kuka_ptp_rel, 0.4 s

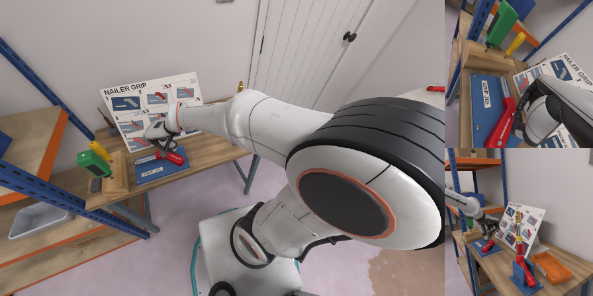R joints -24 -9 130 26 26 -62, 491 251 71, 15 -4 -99, 63 77 7, 0, tips 25 53 155, 26 76 157, 9 62 94, -14 59 84, -31 58 76. Torso joints 315. Base. Camera 13 135 615, 59 -18 -78, -29 -96 0

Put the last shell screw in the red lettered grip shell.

PTP_REL {A1 -0.03, A2 -0.31, A3 0.64, A4 0.45, A5 -0.34, A6 -0.29}
GRIP(0.3)
